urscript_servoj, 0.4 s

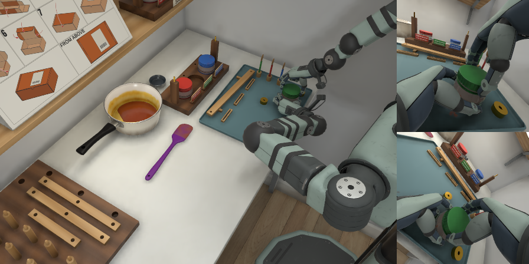R joints 154 30 4 134 11 17 -31, 447 -239 70, 2 0 -100, 98 19 2, 56, tips 13 6 105, 20 75 106, 5 75 105, -9 34 53. L joints 78 -9 66 95 6 79 8, 450 -234 27, 40 -82 -40, -90 -44 -1, 62, tips 12 -1 105, 19 -77 108, 6 -72 105, -9 -37 47. Torso joints 697. Base. Camera 61 754 971, 42 -50 -76, -74 -67 3
servoj([2.6930, 0.5256, 0.0632, 2.3338, 0.1923, 0.2926, -0.5422]) # right
rq_move(77) # right
set_thumb([0.013, 0.006, 0.105]) # right
set_index([0.020, 0.075, 0.106]) # right
set_middle([0.005, 0.075, 0.105]) # right
set_ring([-0.009, 0.034, 0.053]) # right
servoj([1.3698, -0.1610, 1.1579, 1.6520, 0.0975, 1.3717, 0.1468]) # left
rq_move(60) # left
set_thumb([0.012, -0.001, 0.105]) # left
set_index([0.019, -0.077, 0.108]) # left
set_middle([0.006, -0.072, 0.105]) # left
set_ring([-0.009, -0.037, 0.047]) # left
set_torso([0.697])
set_base([0.000, 0.000, 0.0000])

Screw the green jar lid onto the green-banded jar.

servoj([2.6483, 0.3512, 0.1765, 2.3633, 0.4082, 0.3724, -0.0103]) # right
rq_move(126) # right
set_thumb([0.016, 0.046, 0.094]) # right
set_index([0.018, 0.053, 0.103]) # right
set_middle([0.005, 0.053, 0.100]) # right
set_ring([-0.009, 0.034, 0.050]) # right
servoj([1.3707, -0.1596, 1.1579, 1.6535, 0.0973, 1.3715, 0.1468]) # left
rq_move(106) # left
set_thumb([0.015, -0.041, 0.099]) # left
set_index([0.018, -0.067, 0.109]) # left
set_middle([0.005, -0.053, 0.101]) # left
set_base([0.000, 0.000, -0.0002])
